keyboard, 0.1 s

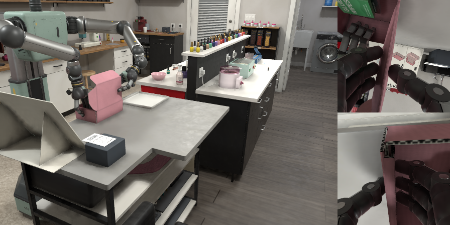R -445 546 1394, 15 99 -7, 44 0 90, 4, tips 0 -14 144, 23 9 146, 0 8 146, -23 7 145. L -273 445 1502, -47 52 -71, 87 13 -48, 10, tips 0 1 142, 23 -22 146, 0 -26 146, -23 -31 146. Base. Camera 588, 0 36 93, 100 -1 0

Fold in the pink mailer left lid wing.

R> x4 L> z32 thumb 0 7 0 index 0 -4 0 middle 0 -4 0 ring 0 -6 0
